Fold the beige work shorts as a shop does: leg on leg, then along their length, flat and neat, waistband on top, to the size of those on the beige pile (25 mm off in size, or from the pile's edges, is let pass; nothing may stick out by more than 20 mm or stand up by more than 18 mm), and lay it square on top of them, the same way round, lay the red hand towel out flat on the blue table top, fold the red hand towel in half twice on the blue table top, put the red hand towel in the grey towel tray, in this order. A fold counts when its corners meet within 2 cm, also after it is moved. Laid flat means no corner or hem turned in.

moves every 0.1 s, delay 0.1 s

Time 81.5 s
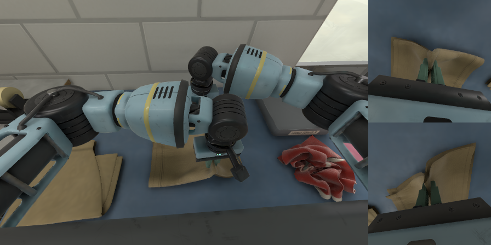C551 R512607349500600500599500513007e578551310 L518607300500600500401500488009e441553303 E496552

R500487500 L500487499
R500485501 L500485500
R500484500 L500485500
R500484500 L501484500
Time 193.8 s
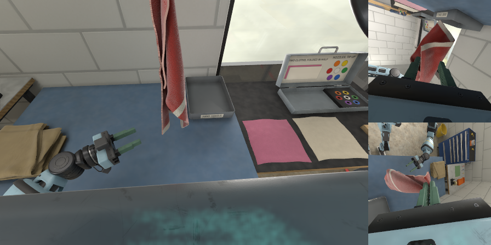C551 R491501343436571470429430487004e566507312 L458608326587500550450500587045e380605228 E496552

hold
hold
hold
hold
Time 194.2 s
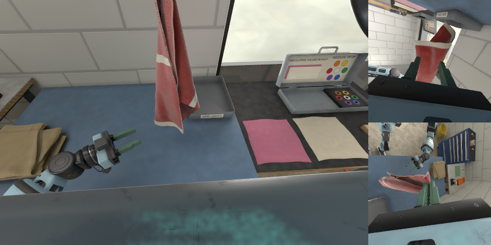C551 R491501343436571470429430487004e566507312 L458608326587500550450500587045e380605228 E496552

hold
hold
hold
hold
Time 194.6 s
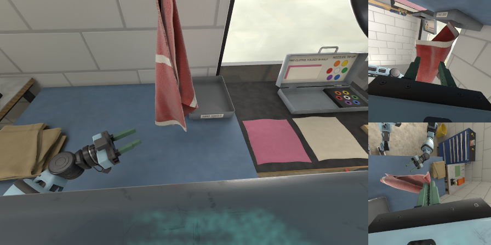C551 R491501343436571470429430487004e566507312 L458608326587500550450500587045e380605228 E496552

hold
hold
hold
hold
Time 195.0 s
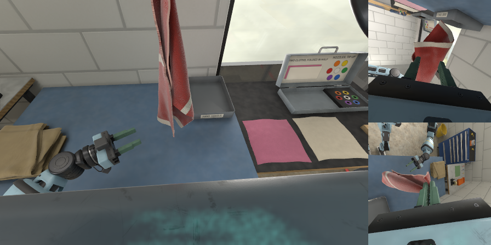C551 R491501343436571470429430487004e566507312 L458608326587500550450500587045e380605228 E496552

hold
hold
hold
hold
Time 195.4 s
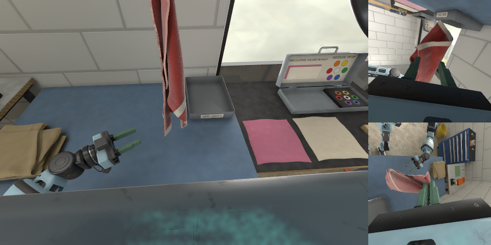C551 R491501343436571470429430487004e566507312 L458608326587500550450500587045e380605228 E496552

hold
hold
hold
hold
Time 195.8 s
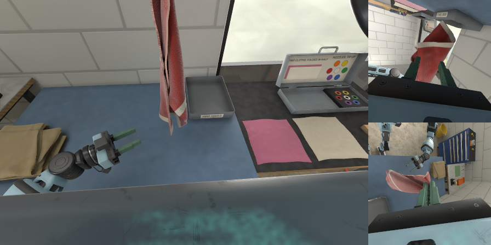C551 R491501343436571470429430487004e566507312 L458608326587500550450500587045e380605228 E496552

hold
hold
hold
hold
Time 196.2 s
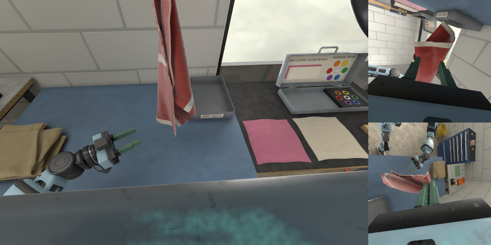C551 R491501343436571470429430487004e566507312 L458608326587500550450500587045e380605228 E496552

hold
hold
hold
hold
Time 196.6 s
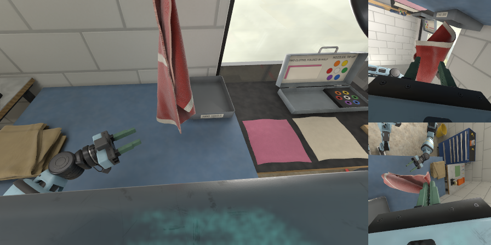C551 R491501343436571470429430487004e566507312 L458608326587500550450500587045e380605228 E496552

hold
hold
hold
hold
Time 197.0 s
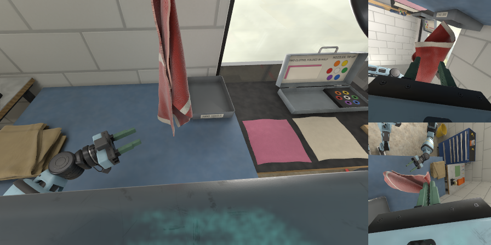C551 R491501343436571470429430487004e566507312 L458608326587500550450500587045e380605228 E496552

hold
hold
hold
hold
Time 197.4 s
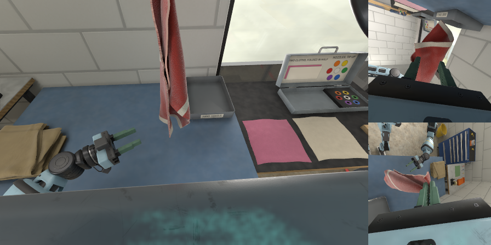C551 R491501343436571470429430487004e566507312 L458608326587500550450500587045e380605228 E496552

hold
hold
hold
hold
